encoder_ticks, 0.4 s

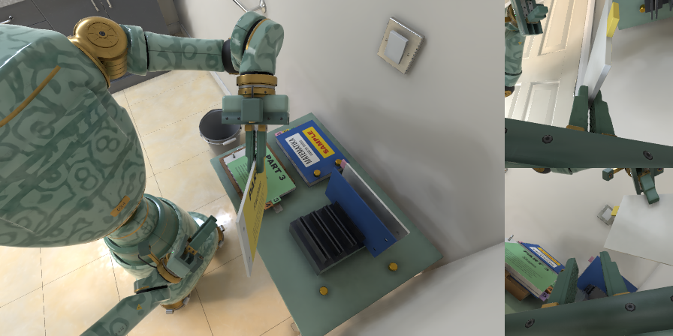R joints 73 22 -126 95 -83 -69 -54, 402 69 162, 28 91 31, 47 -41 78, 30. L joints 61 47 -29 114 120 -97 12, 490 159 355, 31 -69 -65, 93 36 7, 5. Torso joints 343. Base. Camera 637 -45 750, -32 42 -85, 87 49 -8
2880,2300,620,3133,1107,1260,1438,30,2743,2583,1721,3351,3412,947,2188,5,343,0,0,2048

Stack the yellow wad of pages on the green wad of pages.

2865,2339,623,3100,985,1112,1777,30,2612,2542,1816,3441,3540,975,1935,0,343,0,0,2048
